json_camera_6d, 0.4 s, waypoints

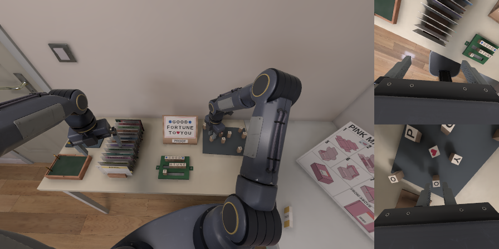R 141 59 879, 0 65 76, 52 65 -55, 25. L -314 86 583, 0 65 76, 94 -25 22, 110. Base. Camera 776, 0 -65 -76
{"right": {"position": [0.141, 0.059, 0.879], "rotation": [0.855, -0.395, 0.337, 0.519, 0.651, -0.555], "gripper": 0.025}, "left": {"position": [-0.314, 0.086, 0.583], "rotation": [-0.335, -0.718, 0.610, 0.942, -0.255, 0.218], "gripper": 0.110}, "base": [0.000, 0.000, 0.000]}

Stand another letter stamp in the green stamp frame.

{"right": {"position": [0.141, 0.077, 0.900], "rotation": [0.855, -0.395, 0.336, 0.518, 0.651, -0.555], "gripper": 0.025}, "left": {"position": [-0.314, 0.086, 0.583], "rotation": [-0.335, -0.719, 0.609, 0.942, -0.254, 0.218], "gripper": 0.110}, "base": [0.000, 0.000, 0.000]}
